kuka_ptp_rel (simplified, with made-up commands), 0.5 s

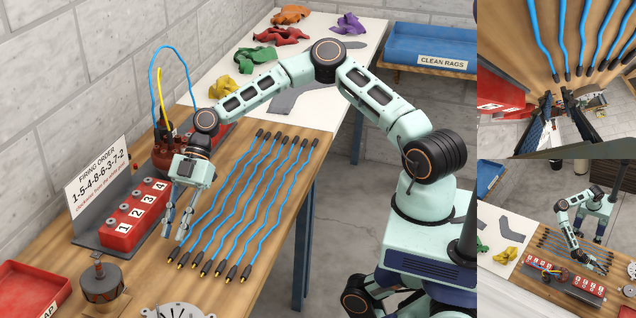R joints -145 -69 -112 91 -16 41 105, 573 268 62, 0 76 -65, -100 0 0, 23. Torso joints 312. Base. Camera 52 1094 924, 32 -76 -56, -93 -38 -2

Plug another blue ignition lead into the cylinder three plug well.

PTP_REL {A1 -0.55, A2 -0.84, A3 -0.77, A4 0.56, A5 -0.40, A6 -1.45, A7 -0.26}
